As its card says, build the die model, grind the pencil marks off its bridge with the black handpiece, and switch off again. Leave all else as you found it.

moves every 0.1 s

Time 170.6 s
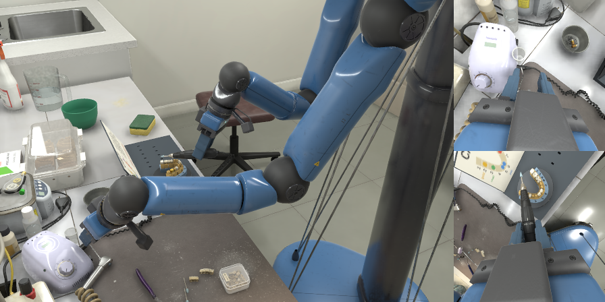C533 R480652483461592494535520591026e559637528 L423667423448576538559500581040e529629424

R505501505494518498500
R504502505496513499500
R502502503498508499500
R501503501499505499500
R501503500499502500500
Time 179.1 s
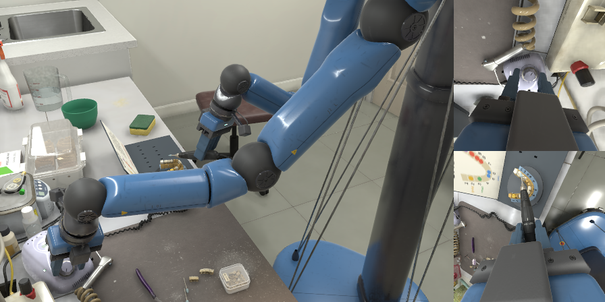C533 R481654485462592496552525582026e560638529 L415668401461591517420476446040e513616417

hold
hold
L501499500500500500481
hold
hold
hold
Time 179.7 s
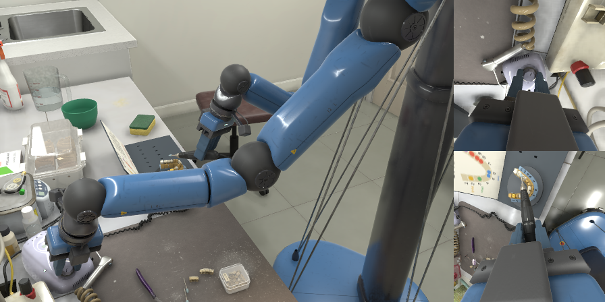C533 R481654485462592496552525582026e560638529 L415669401461591517420476446027e513616417

hold
hold
L500500500501500500491
hold
hold
L500500500498504501500
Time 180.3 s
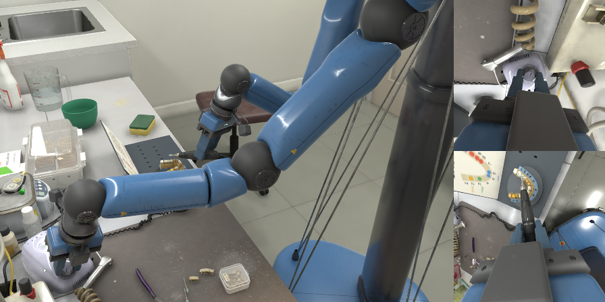C533 R482654485462592496552525582026e560638529 L415669401461590518419476446027e513616417

L500500500495510503500
L500500500490517506500
L500500501486524509500
L501500501483531512500
L501500501481536514500
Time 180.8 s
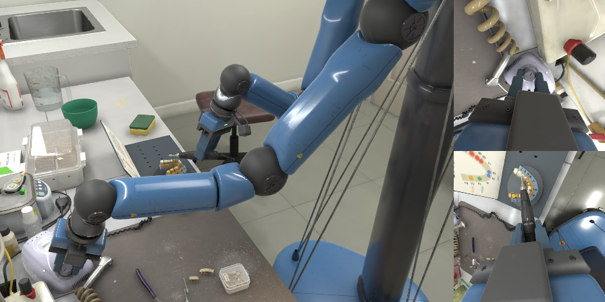C533 R482654485462592496552525582026e560638529 L415669401454588515411456485027e517620418

L500500501479538514500
L500500501478540515500
L500500501477540515500
L500500501477540515500
L500500501477540514500
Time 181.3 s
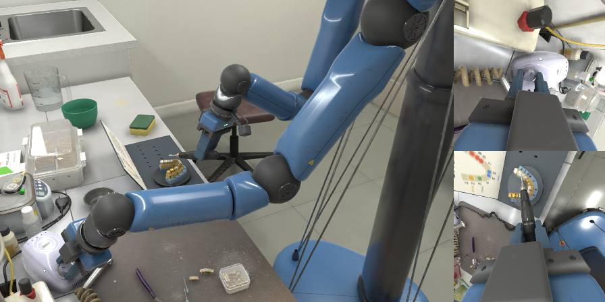C533 R482654485462592496552525582026e560638529 L415669401441578521453446570027e524624418

L500500501477540514500
L500500501477539514500
L500499500478537514500
L499499500480533512500
L499499500483529511500
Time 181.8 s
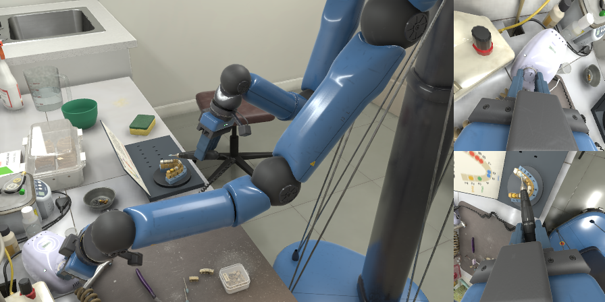C533 R482654485462592496552525582026e560638529 L415669401440573533518473594027e523623415

L499499500486524509500
L500499501489518507500
L500499501492513505500
L499499501494508504500
L499499501497504502500
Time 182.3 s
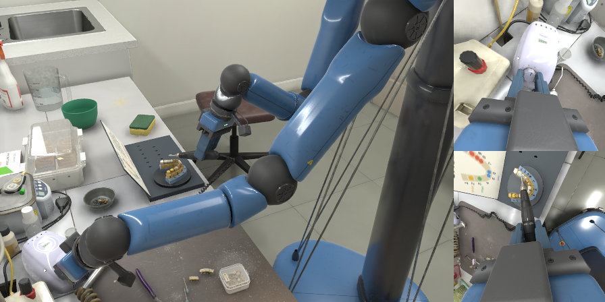C533 R482654485462592496552525582026e560638529 L415669401442572539550494586027e521621413

L499499501498502501500
hold
hold
R501501500
R502503500
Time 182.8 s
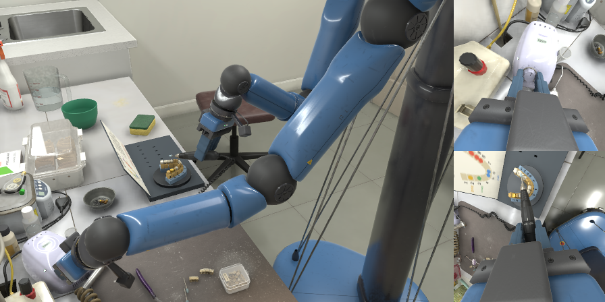C533 R482654484462592496552525582026e560638529 L415669401443572539551495586027e520620412

R502505501
R501507501
R501506501
R500503500
hold
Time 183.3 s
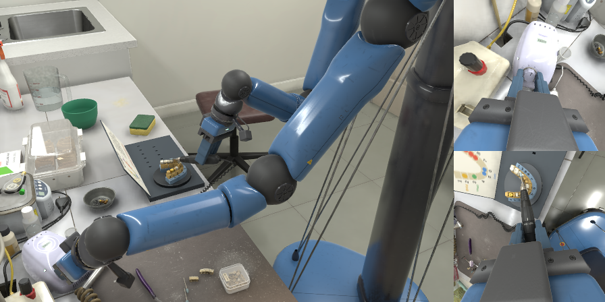C533 R482657485462592496552525582026e562638530 L415669401443572539551495586027e520620412

R500500501
R501500501
R501500500
hold
R500499500
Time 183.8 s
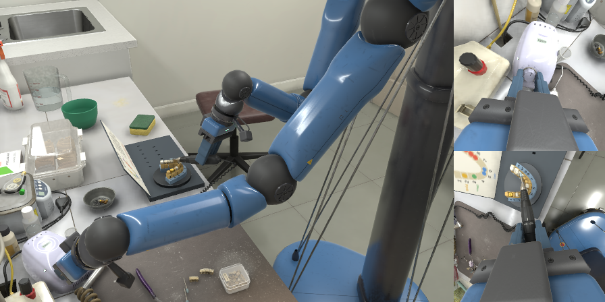C533 R482657485461592496552525582026e562639530 L415669401443572539551495586027e520620412

hold
hold
hold
hold
R500500501
